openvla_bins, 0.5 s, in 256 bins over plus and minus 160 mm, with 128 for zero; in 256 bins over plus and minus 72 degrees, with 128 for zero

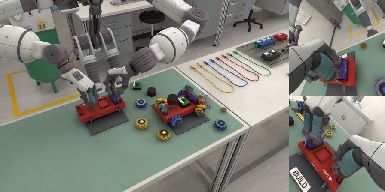R -255 26 1042, 4 77 63, 80 36 -49, 17, tips 20 39 153, 33 76 154, 9 76 153. L -140 -17 1082, -25 84 49, 83 44 -34, 14, tips 21 -41 153, 34 -75 154, 9 -75 155. Base. Camera 780, -1 -77 -64

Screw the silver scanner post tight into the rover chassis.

130 128 128 128 191 181 3 128 128 128 128 128 128 128 128 128 128 128 128 128 128 128 55 128 127 128 128 128 128 128 128 128 128 128 128
